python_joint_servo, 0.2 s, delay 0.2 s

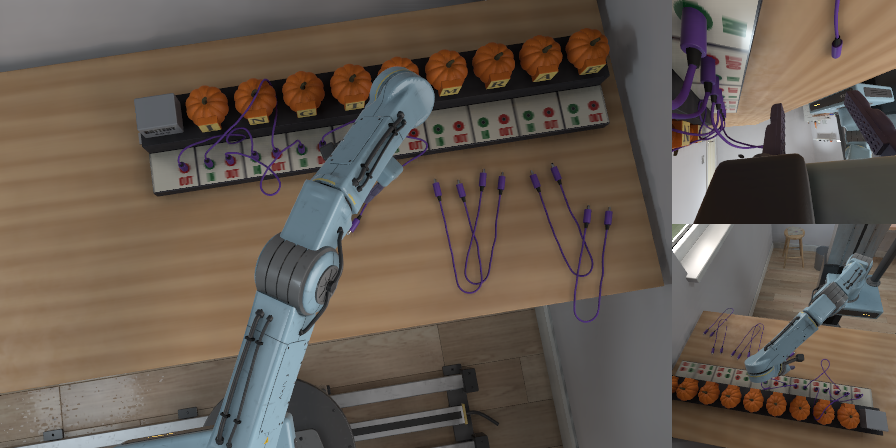R joints 25 69 -24 42 -19 139 -40, 596 -278 95, -33 52 -79, -83 -56 -3, 60. Torso joints 531. Base. Camera 332 -216 1200, 15 -3 -99, -17 -99 0
arm.servo_j([0.430, 1.209, -0.425, 0.738, -0.329, 2.429, -0.693])
arm.gripper.move(0.060)
torso.move(0.531)
base.move(0.000, 0.000, 0.000)

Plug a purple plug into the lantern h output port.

arm.servo_j([0.436, 1.240, -0.419, 0.701, -0.372, 2.481, -0.692])
